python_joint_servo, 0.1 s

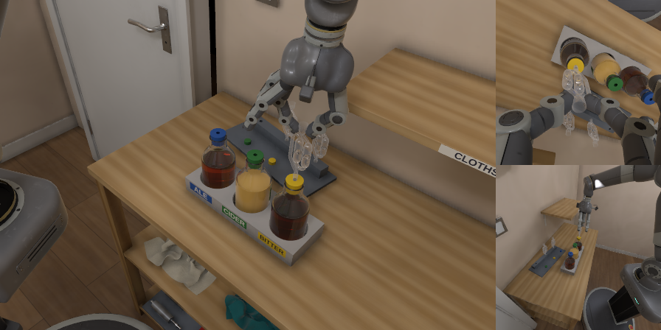R joints 72 22 14 89 -23 82 -169, 358 -479 325, 9 5 -99, 7 100 6, 9, tips 0 -17 175, 30 95 177, 0 16 178, -30 95 176. Torso joints 770. Base. Camera -238 -528 754, 72 18 -67, 27 -96 3
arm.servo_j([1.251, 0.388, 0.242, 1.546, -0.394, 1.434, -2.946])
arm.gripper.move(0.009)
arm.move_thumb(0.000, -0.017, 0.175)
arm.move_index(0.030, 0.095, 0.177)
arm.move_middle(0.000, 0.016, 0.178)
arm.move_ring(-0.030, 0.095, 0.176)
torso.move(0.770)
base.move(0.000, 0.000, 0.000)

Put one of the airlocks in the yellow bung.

arm.servo_j([1.251, 0.389, 0.242, 1.547, -0.394, 1.433, -2.946])
arm.gripper.move(0.000)
arm.move_thumb(0.000, -0.011, 0.173)
arm.move_index(0.030, 0.094, 0.177)
arm.move_middle(0.000, 0.005, 0.174)
arm.move_ring(-0.030, 0.094, 0.176)
